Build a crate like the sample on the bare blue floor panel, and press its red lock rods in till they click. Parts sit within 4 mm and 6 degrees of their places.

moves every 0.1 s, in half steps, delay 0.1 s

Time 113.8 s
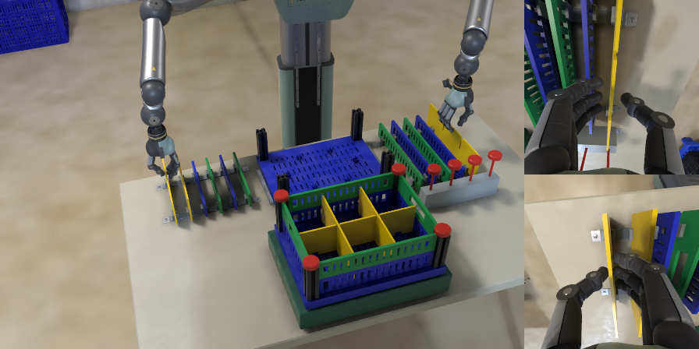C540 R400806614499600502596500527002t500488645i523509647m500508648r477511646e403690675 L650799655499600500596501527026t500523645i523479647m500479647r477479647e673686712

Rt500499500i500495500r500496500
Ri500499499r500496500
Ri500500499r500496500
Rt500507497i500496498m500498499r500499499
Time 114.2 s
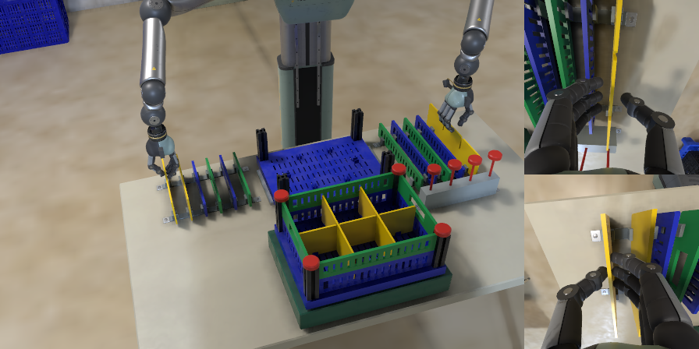C540 R400806614499600502596500527004t500486646i523507647m500508646r477507647e403690675 L650799655499600500596501527026t500523645i523479647m500479647r477479647e673686712

Rt500518492i500489496m500492497r500493497
Rt500528485i500484493m500486494r500488494
Rt500529482i500482491m500484492r500485492 L501500504
hold
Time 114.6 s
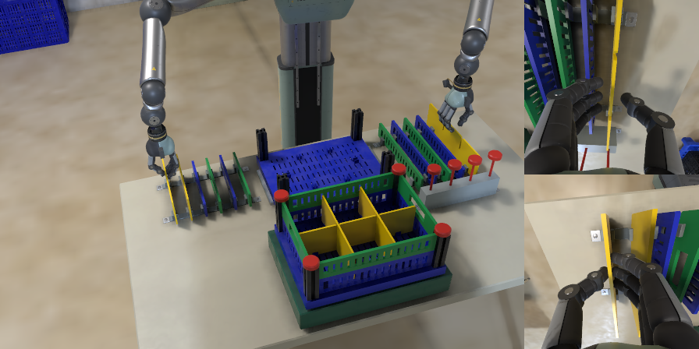C540 R400806614499600502596500527000t500490645i523506647m500507646r477507646e403690675 L650799655499600500596501527026t500523645i523479647m500479647r477479647e673686712

Rt500528483i500482491
Rm500485493
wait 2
L498512502500498500500t500496500i500503500m500503500r500503500
L498524500t500495500i500505500m500505500r500505500
L498530500t500495500
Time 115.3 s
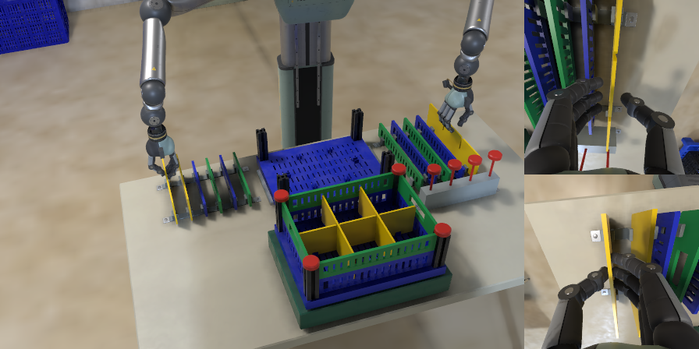C540 R400806614499600502596500527000t500490644i523506647m500506646r477507646e403690675 L650801655499600500596501527024t500521645i523480647m500480647r477480647e673687711

L500526500t500495500i500505500m500505500r500505500
L499516504t500495500i500505500m500505500r500505500
Lt500495500i500505500m500505500r500505500
Lt500495500i500505500m500505500r500505500
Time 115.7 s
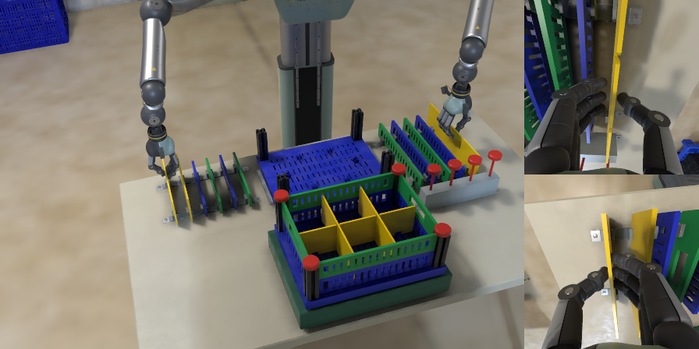C540 R400806614499600502596500527000t500490644i523506647m500506646r477507646e403690675 L650806654499600500596501527012t500516645i523486647m500486647r477486647e672688710

Lt500495500i500505500m500505500r500505500
Lt500495500i500505500m500505500r500505500
Lt500495500i500505500m500505500r500505500
Lt500499500i500503500m500503500r500503500
